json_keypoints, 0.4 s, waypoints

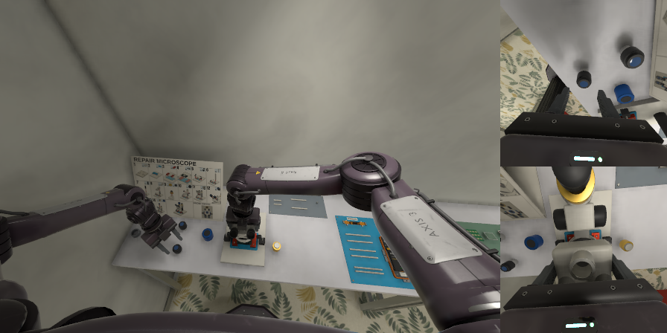R 428 59 163, 2 0 -100, 1 -100 0, 90. L 365 340 87, -17 -30 -94, 87 -50 0, 54. Base. Head 5 48. Camera 136 11 837, 67 6 -74, 9 -100 0
{"right": {"points": [426.4, 58.9, 283.0, 427.8, 113.9, 163.0, 429.1, 4.1, 163.0]}, "left": {"points": [385.5, 375.7, 199.6, 396.9, 321.4, 87.0, 332.9, 358.2, 87.0]}, "base": [0.0, 0.0, 0.000], "head": [0.088, 0.831]}

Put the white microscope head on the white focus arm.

{"right": {"points": [426.7, 59.0, 286.3, 428.2, 109.1, 166.4, 429.3, 9.3, 166.3]}, "left": {"points": [385.6, 374.7, 157.4, 396.9, 320.6, 44.8, 333.0, 357.3, 44.8]}, "base": [0.0, -0.1, 0.000]}
